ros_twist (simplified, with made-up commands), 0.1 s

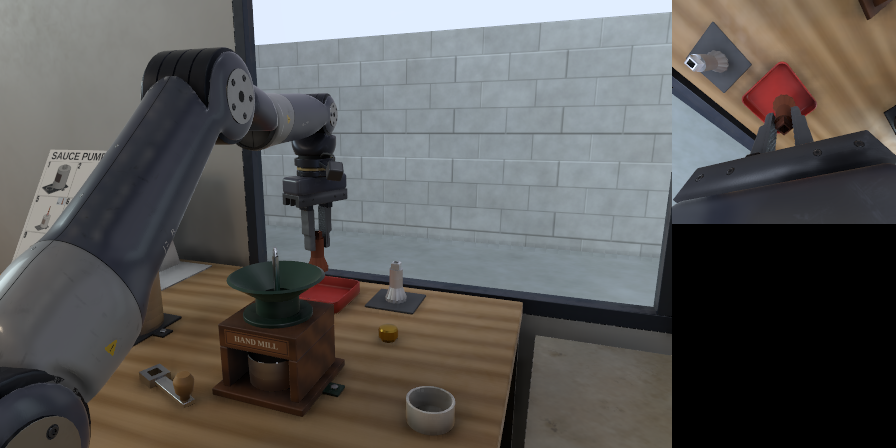R 675 139 916, -1 -1 -100, -95 30 1, 23. Camera -46 -337 1157, 83 50 -23, 51 -86 -2

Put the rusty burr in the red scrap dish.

twist: {linear: {x: 0.027, y: 0.014, z: -0.056}, angular: {x: 0.00, y: 0.00, z: 0.00}}
gripper: {position: 0.012}
